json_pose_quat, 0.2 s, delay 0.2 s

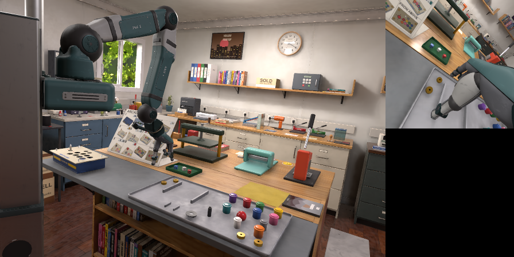R 408 118 126, 0 -1 -100, 95 30 0, 64, tips 15 -7 124, 15 100 125, 7 43 74. Base. Camera -51 -843 452, 52 84 -16, 86 -51 9
{"arm": {"position": [0.408, 0.118, 0.126], "rotation": [0.004, 0.592, 0.806, -0.006], "gripper": 0.064, "thumb": [0.015, -0.007, 0.124], "index": [0.015, 0.100, 0.125], "middle": [0.007, 0.043, 0.074]}, "base": [0.000, 0.000, 0.000]}

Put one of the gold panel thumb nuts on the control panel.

{"arm": {"position": [0.408, 0.117, 0.126], "rotation": [0.005, 0.592, 0.806, -0.006], "gripper": 0.063, "thumb": [0.016, -0.006, 0.124], "index": [0.015, 0.100, 0.126], "middle": [0.007, 0.043, 0.073]}, "base": [0.024, 0.001, 0.071]}
